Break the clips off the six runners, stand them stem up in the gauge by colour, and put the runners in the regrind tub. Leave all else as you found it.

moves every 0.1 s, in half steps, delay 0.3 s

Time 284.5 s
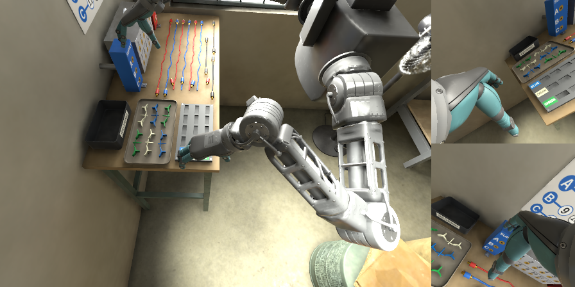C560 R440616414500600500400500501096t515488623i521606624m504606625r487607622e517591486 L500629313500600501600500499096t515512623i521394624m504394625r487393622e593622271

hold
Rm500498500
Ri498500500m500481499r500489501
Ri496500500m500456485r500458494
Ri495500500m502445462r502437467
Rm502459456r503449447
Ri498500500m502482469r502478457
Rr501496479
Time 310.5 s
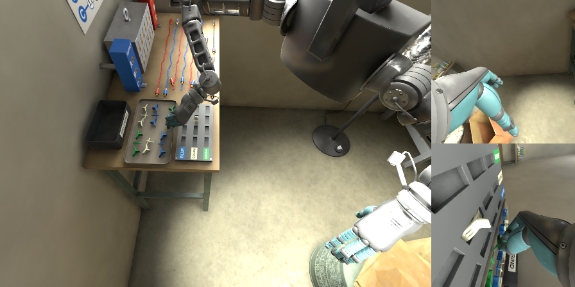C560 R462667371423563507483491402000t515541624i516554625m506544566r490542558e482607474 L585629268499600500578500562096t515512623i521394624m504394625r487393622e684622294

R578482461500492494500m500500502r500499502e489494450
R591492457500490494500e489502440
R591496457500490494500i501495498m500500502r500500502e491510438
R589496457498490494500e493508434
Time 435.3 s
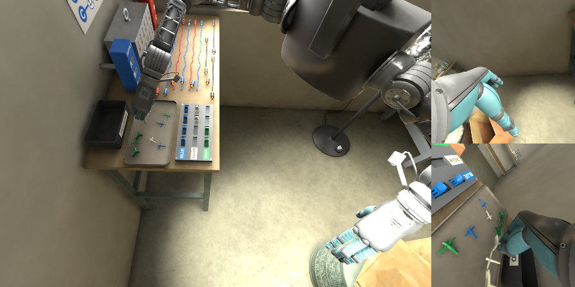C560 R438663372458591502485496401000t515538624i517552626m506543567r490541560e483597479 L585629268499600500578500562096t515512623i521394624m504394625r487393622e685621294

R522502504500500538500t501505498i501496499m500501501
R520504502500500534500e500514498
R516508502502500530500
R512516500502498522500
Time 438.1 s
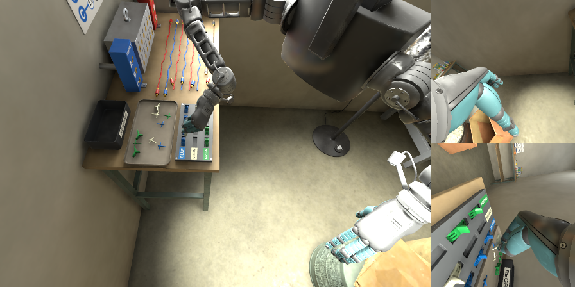C560 R482659356426568495497490401000t515539624i516553626m507544567r490542559e479606462 L585629268499600500578500562096t515512623i521394624m504394625r487393622e685621294

R504510498
hold
R500502500
hold
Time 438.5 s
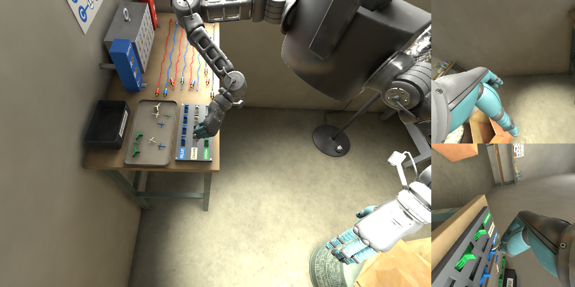C560 R490660351428569494499490401000t515539624i516553626m507544567r490542559e479607455 L585629268499600500578500562096t515512623i521394624m504394625r487393622e685621294

hold
R500500500
hold
hold
R500502500500500506500
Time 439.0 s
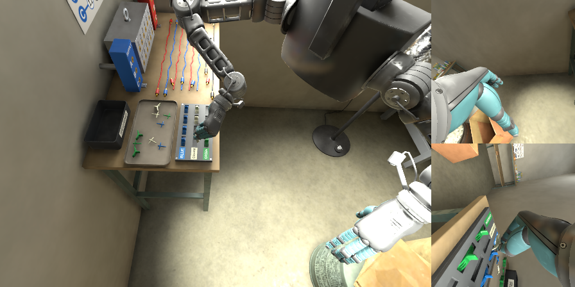C560 R490660351428569493499490401000t515539624i516553626m507544567r490542559e479608455 L585629268499600500578500562096t515512623i521394624m504394625r487393622e685621294

R500504500500500512500
R500506498500498518500
R500506498500498520500
R500508500502498522500
R500510500502500522500
R500510500500500524500
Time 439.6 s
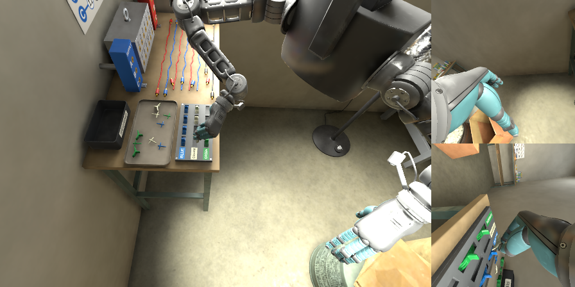C560 R490661351422562493501490401000t515539624i516553626m507544567r490542559e479609452 L585629268499600500578500562096t515512623i521394624m504394625r487393622e685621294

R500508498500498524500e502508480
R500508500502498522500e502502478
R498506498500498522500
R498508498500498522500
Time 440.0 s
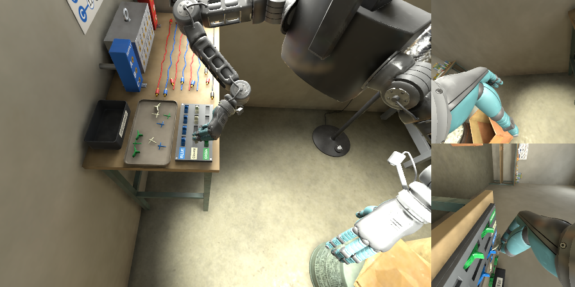C560 R490662351414551493503491400000t515539624i516553626m507544567r490542559e480612450 L585629268499600500578500562096t515512623i521394624m504394625r487393622e685621294

R498510500502498520500t501504498i501495498m500500501r500500501
R498514500502500514500
R496520500500500508500
R496518500
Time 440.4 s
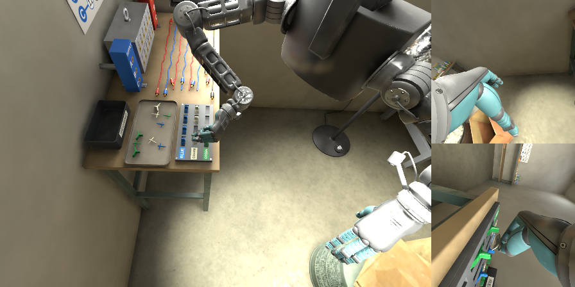C560 R489663351407537491506492401000t515539624i516553626m507544567r490542559e480613446 L585629268499600500578500562096t515512623i521394624m504394625r487393622e685621294

R496512502
R496506500
R496504500
R500506500500500506500
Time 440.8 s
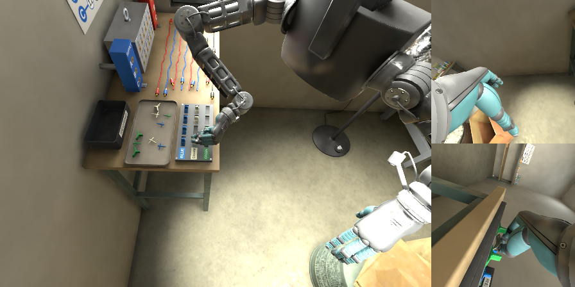C560 R489666351405530491507492401000t515539624i517552626m507544568r490542560e481615444 L585629268499600500578500562096t515512623i521394624m504394625r487393622e685621294

R504508500500500510500
R506506500500500508500
hold
Rt502505499i501495499
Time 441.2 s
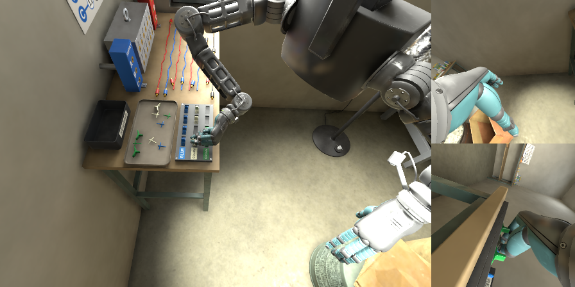C560 R488667351405529491507493401000t515539624i517552626m507544568r490542560e481616444 L585629268499600500578500562096t515512623i521394624m504394625r487393622e685621294

hold
Rt501503499i500496499
Rt500501499i500498499
Rt500499500i500501500
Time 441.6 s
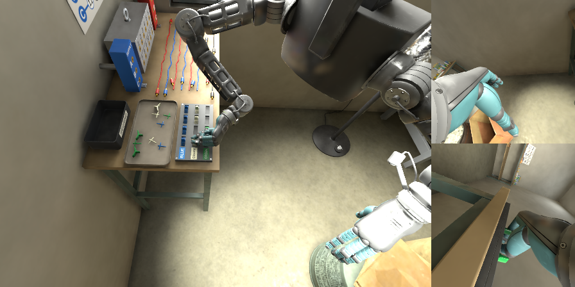C560 R489668351404525491507493401000t515539624i517553626m507544568r490542560e482617443 L585629268499600500578500562096t515512623i521394624m504394625r487393622e685621294

Rt500497500i499506501
Rt500496500i499509501
Rt501493500i499512499m500500503r500499503
Rt501496500i499510499m500499504r500499504
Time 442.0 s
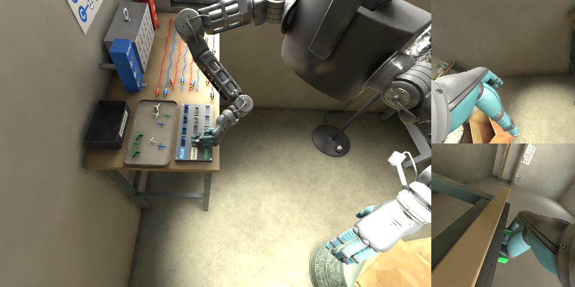C560 R489668351404525491507493401000t514537624i517552626m507544568r490542560e482617443 L585629268499600500578500562096t515512623i521394624m504394625r487393622e685621294

Rt500499500i499505498m499499505r500499504
Rr500500503
hold
R500496500r500500501
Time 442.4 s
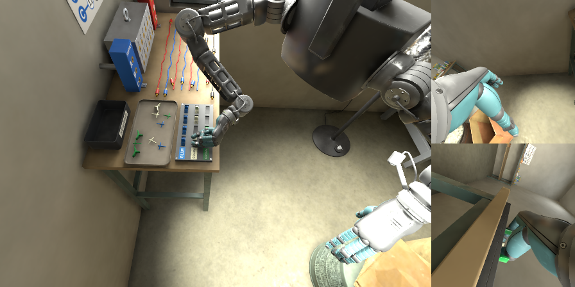C560 R489668351404525491507493401006t515531624i516560626m507544571r490541563e482617443 L585629268499600500578500562096t515512623i521394624m504394625r487393622e685621294

R500480500m500500501
R500464500500500498500t500500501e494478504
R498462500500502488500
R498468500500502476500
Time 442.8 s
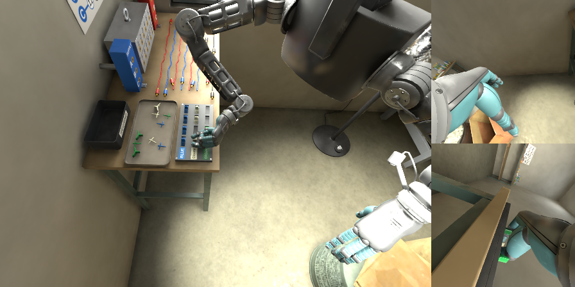C560 R489668351404525491507493401005t515532624i515562625m506543574r490541566e482617443 L585629268499600500578500562096t515512623i521394624m504394625r487393622e685621294

R498480500500504468500
R498490500500504462500
R498494500500504460500
R498494500500504460500
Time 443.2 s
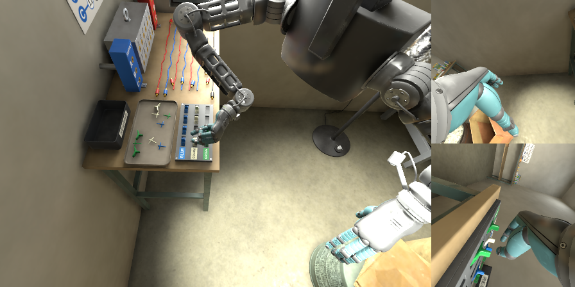C560 R489661351406533492506492400006t515532625i515562625m506543574r490540566e480612445 L585629268499600500578500562096t515512623i521394624m504394625r487393622e684621294

R496494500500504462500e498480522
R496494498500504460500
R494494500500504460500
R496496500500504460500
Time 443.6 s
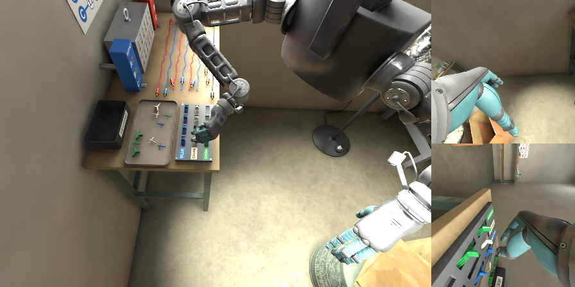C560 R489661351420560495500492400005t515532625i515562625m506543574r490540566e479609452 L585629268499600500578500562096t515512623i521394624m504394625r487393622e684621294

R494496500500504462500
R494496500500504462500
R494496500500504460500
R494496500500504460500
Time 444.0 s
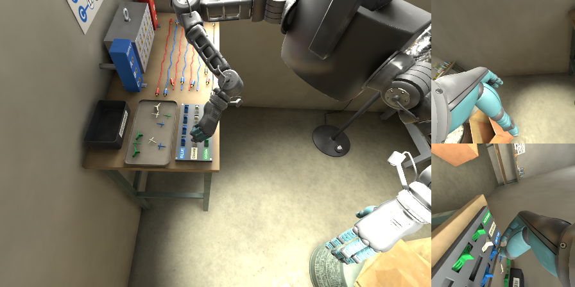C560 R488660351437578498495493400005t515532625i515562625m506543574r490540566e479606456 L585629268499600500578500562096t515512623i521394624m504394625r487393622e685621294

R494496500500504464500
R494498500500502470500
R496498500500502478500
R498498500500502484500
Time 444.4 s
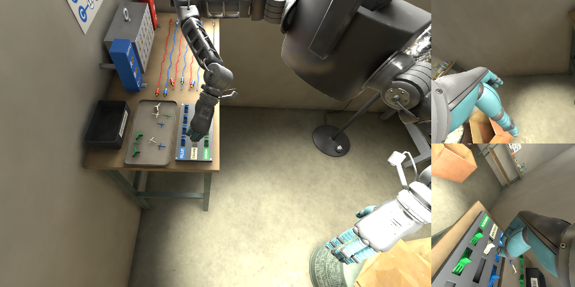C560 R488660351461592499491495401005t515532625i515562625m506543574r490540566e479604461 L585629268499600500578500562096t515512623i521394624m504394625r487393622e685621294

hold
R500502500500500496500
R500502500
hold
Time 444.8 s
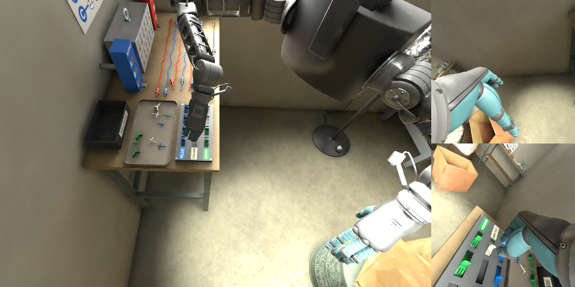C560 R488660351478598500488498401005t515532625i515562625m506543574r490540566e479604463 L585629268499600500578500562096t515512623i521394624m504394625r487393622e685621294

hold
hold
R484500502500500506500e500492500
R466500506500500514500
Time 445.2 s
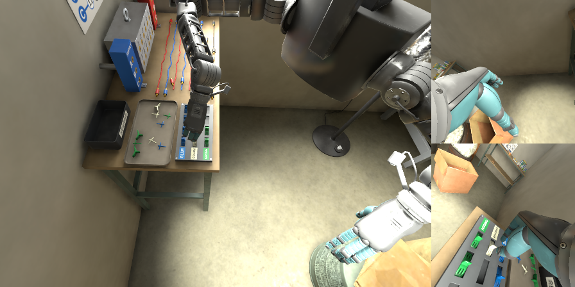C560 R488660351479598500488498401005t515532625i515562625m506543574r490540566e479604463 L585629268499600500578500562096t515512623i521394624m504394625r487393622e685621294

R444498509500500522500
R430500511500500528500
R416500511500498534500
R410502513500498538500
R406500513500498538500
